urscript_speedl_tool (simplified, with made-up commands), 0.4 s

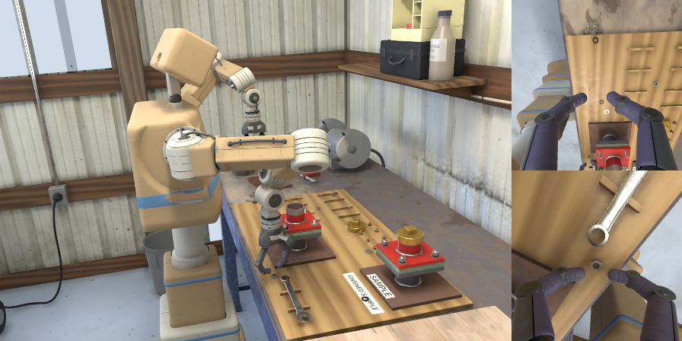R 7 701 1161, 0 100 0, -75 0 -66, 28, tips 0 -23 130, 0 22 130. L -33 498 1662, 0 100 0, 98 0 21, 27, tips 0 22 146, 0 -21 147. Base. Camera 740, -2 32 95, 100 7 0

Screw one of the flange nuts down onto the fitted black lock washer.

right: speedl(in_tool([-0.003, -0.002, 0.057, 0.00, 0.01, 0.15]), a=5)
right: rq_move(197)
right: set_thumb([0.000, 0.000, 0.000])
right: set_index([0.000, 0.000, 0.000])
left: speedl(in_tool([0.000, 0.000, 0.000, 0.00, 0.00, 0.00]), a=5)
left: rq_move(201)
left: set_thumb([0.000, 0.000, 0.000])
left: set_index([0.000, 0.000, 0.000])
set_base([0.000, 0.000, 0.000])
